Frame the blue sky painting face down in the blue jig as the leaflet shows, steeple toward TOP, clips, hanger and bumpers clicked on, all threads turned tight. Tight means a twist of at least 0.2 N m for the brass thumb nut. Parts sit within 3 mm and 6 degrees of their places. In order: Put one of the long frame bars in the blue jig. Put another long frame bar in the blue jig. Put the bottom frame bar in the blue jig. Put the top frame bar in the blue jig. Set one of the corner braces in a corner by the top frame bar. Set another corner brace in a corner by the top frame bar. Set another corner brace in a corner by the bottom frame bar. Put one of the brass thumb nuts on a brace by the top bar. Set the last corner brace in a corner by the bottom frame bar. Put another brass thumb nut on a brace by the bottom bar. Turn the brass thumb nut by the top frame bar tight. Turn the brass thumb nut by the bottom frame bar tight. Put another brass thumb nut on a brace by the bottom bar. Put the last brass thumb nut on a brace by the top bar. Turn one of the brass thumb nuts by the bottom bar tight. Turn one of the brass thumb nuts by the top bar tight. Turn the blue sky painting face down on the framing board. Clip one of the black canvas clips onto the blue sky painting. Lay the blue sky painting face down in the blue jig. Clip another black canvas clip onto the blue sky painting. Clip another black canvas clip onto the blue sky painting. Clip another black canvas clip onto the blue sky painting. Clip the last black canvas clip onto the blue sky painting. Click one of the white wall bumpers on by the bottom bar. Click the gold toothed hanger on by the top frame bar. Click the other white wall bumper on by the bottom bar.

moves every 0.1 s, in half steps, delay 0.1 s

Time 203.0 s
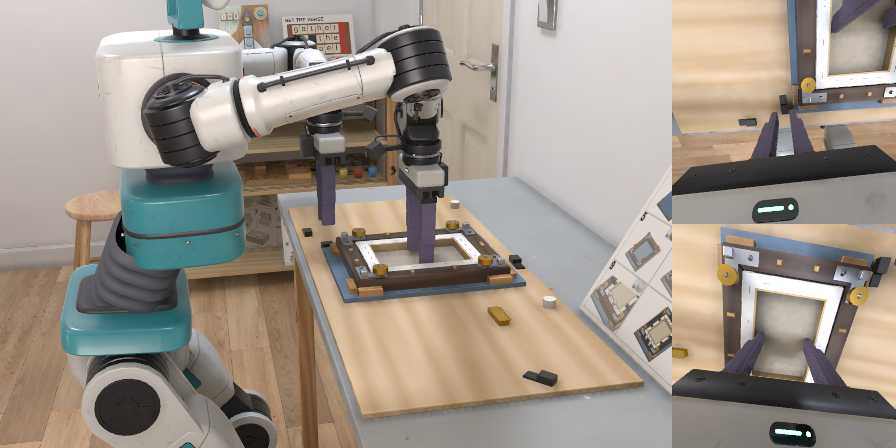C520 R536641584500600500483500599072e526545515 L494632612499600500523500403021e479566686

hold
R500490500
R500474500
R504458501500494500464
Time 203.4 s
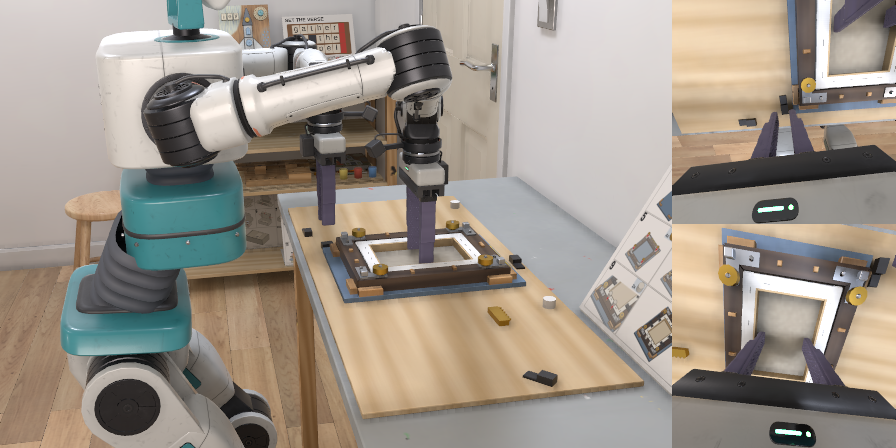C520 R536639584500600500483500599070e526545515 L494632612499600500523500403021e479566686

R507452501500482500500
R518460501500458500500 L500500500500508500513
R535472501500428500500 L500500500500522500500
R547486498500408500500 L500500500500544500500
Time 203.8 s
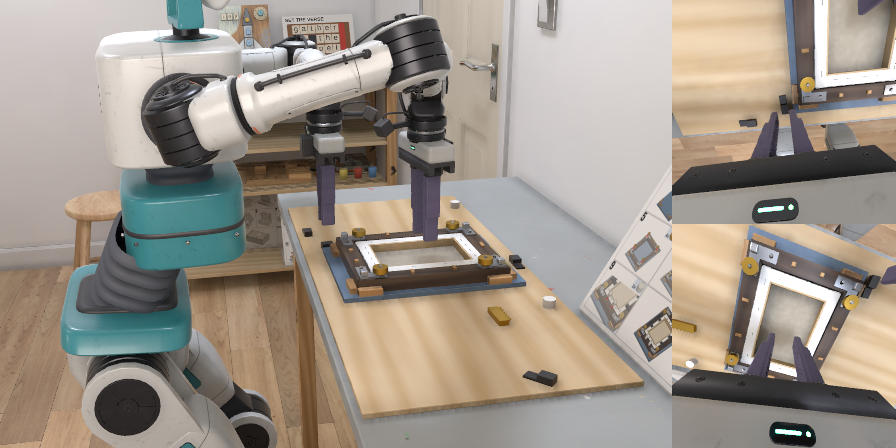C520 R539630584500600500461500592034e525541513 L494632612499600500519500402021e479566686

R551496494500402500500 L500500500499568499500
R551500491500402500500 L500500500499582499500
R551500491500402500500e503516503 L500500500500586500500e499492499
R551500488499402499500 L501500499500588500500
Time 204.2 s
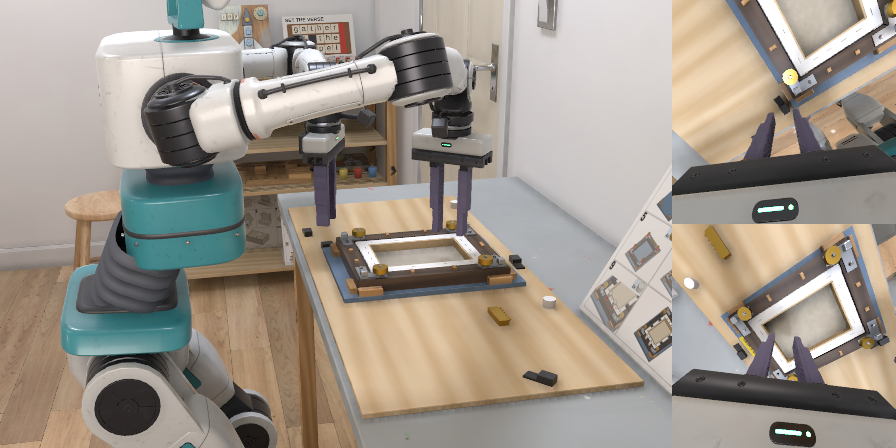C520 R550629583499600500409499542034e527546513 L494632612500600500467500406034e479566686

R551500488499400499500 L501502499500588500500
R551500488500400500500 L500504500499586499500
R551500491500402500500 L500506500499586499500
R548502494500402500500 L500510500500574500500
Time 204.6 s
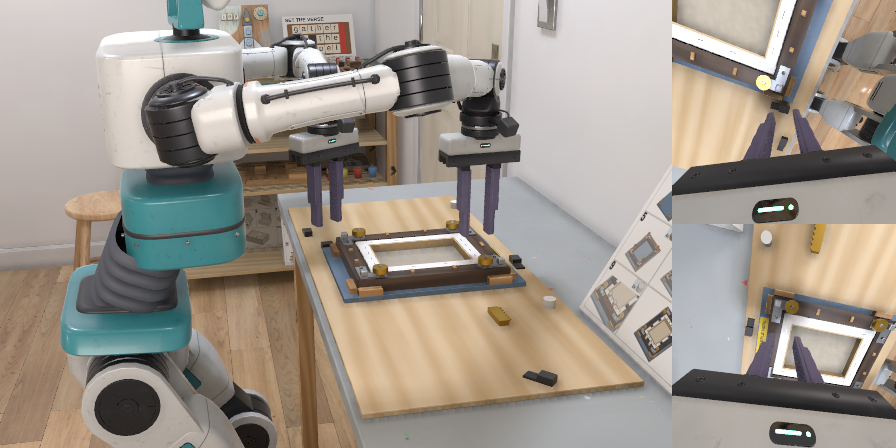C520 R561628580499600500405499470034e527550514 L494633612500600500416500446034e479566686

R549500498501402499500 L499516499500550500500
R550500503501402499500 L499524499500528500500
R551500516499402499500 L500534500
R548506525499402499500 L501538501e500512497
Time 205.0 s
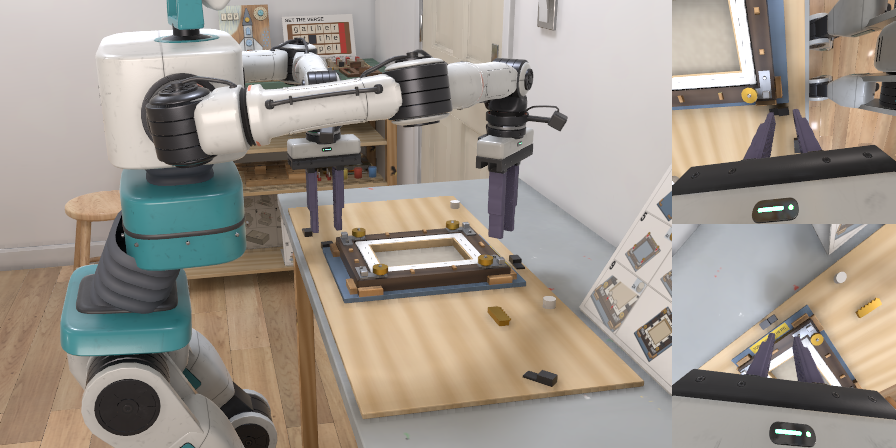C520 R572628580500600500450500413034e528554519 L494637612500600500403500476034e479568686

R540512533501404499500 L500534500
R526518531500426497500 L500524500
R512524525500460497500 L500514500
R504524515499486499500 L500508500
